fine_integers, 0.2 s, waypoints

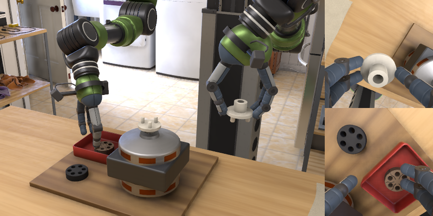R 647 -53 88, 0 0 -100, -54 -84 0, 60, tips 0 -39 146, 12 38 147, -12 38 147. L 624 304 236, 0 0 -100, 50 -87 0, 42, tips 0 30 145, 12 -29 147, -12 -29 147. Base. Camera 1234 519 504, -78 -49 -39, -54 84 1
64740,-5259,8808,-30133,8838,-29,5986,0,-3912,14562,1152,3810,14691,-1151,3758,14653,62443,30449,23585,-30350,-8103,13,4214,0,3023,14530,1151,-2936,14676,-1152,-2867,14662,0,0,0

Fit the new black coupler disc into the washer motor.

69738,-4560,7790,-30025,9235,-12,6034,0,-3941,14563,1151,3868,14691,-1152,3763,14653,62485,30457,23569,-30348,-8103,18,2731,0,2224,14388,1152,-2311,14513,-1151,-2197,14544,-2,-2,0
